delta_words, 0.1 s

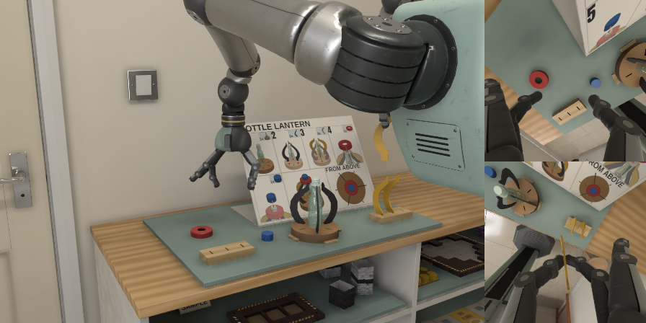R 371 159 1180, 5 100 4, 53 -5 84, 0, tips 0 -9 144, 23 83 144, 0 5 146, -23 83 144. L -27 306 1134, -2 100 1, 97 2 -26, 74, tips 0 47 145, 23 -100 132, 0 -45 147, -23 -102 130. Base. Camera 458, 0 22 98, 100 1 0

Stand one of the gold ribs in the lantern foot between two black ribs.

R left 41 up 1 near 29 ccw 10 open 1t500520488i500505496m500468478r500505496 L left 52 down 23 near 2 ccw 11 tipright 1 open 1t500500500i500497497m500500500r500498499 B500500500
